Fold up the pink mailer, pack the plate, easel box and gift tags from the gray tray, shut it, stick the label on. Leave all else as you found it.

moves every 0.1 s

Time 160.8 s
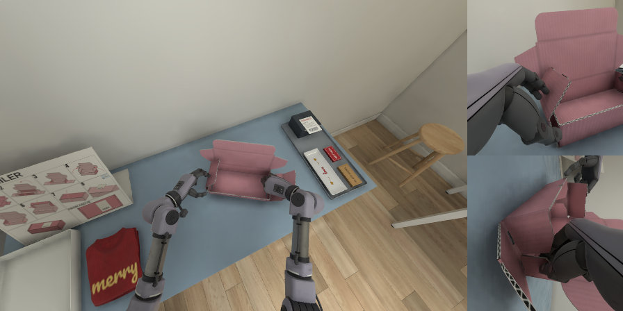C559 R543685327502569572400495507000t511543623i521555625m505554625r488543556l472540551e547652215 L473676318558578524488538408061t515491624i524415625m505415625r489460566l473462560e441653203

L510503505
R499508500 L503502509
L502501510
L503503506
L503505501t500499500
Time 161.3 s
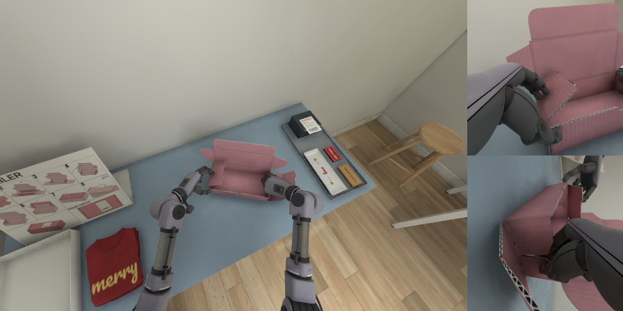C559 R543686327502569572400495507000t511543624i521555625m505554625r488543556l472540551e547652215 L476677321558578524488537408062t515493624i524415625m505415625r489460566l473462560e444654207

L503506498
L503508498
L503512496t500498500m500500501
L502515494
L502514495
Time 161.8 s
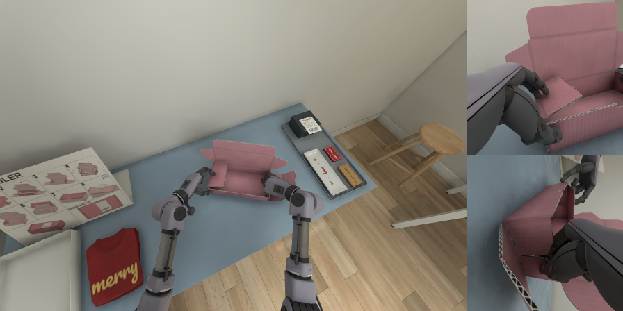C559 R543686327502569572400495507000t511543624i521555625m505554625r488543556l472540551e547652215 L477679321558577526489539409063t515492624i524415625m505413624r489460566l473462560e445654205

Lt499500500m500503502
Lt500501500m500504502
Lm500505502
Lt500498500i500502500m500503502
Lm500505501
L501510498
